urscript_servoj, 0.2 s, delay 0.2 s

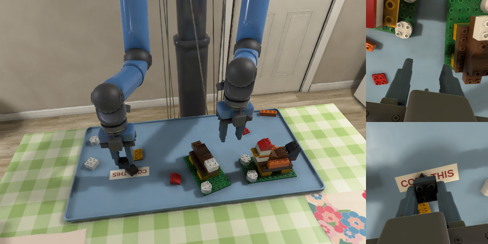R joints 10 12 96 0 -103 -8, 506 -291 86, 11 -1 -99, -4 -100 1, 30. L joints -22 15 98 1 -111 27, 479 46 116, 5 -3 -100, 9 -100 4, 42. Torso joints 829. Base. Camera 975 -134 674, -72 5 -69, 10 99 -4
servoj([0.1734, 0.2152, 1.6807, 0.0036, -1.8039, -0.1323]) # right
rq_move(172) # right
servoj([-0.3830, 0.2656, 1.7109, 0.0180, -1.9314, 0.4783]) # left
rq_move(140) # left
set_torso([0.829])
set_base([0.000, 0.000, 0.0000])

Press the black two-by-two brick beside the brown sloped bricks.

servoj([-0.0788, 0.1184, 1.8505, 0.0063, -1.8816, -0.0590]) # right
rq_move(255) # right
servoj([-0.2207, 0.1610, 1.7815, 0.0063, -1.9124, 0.1151]) # left
rq_move(42) # left
set_base([0.000, 0.000, 0.0001])
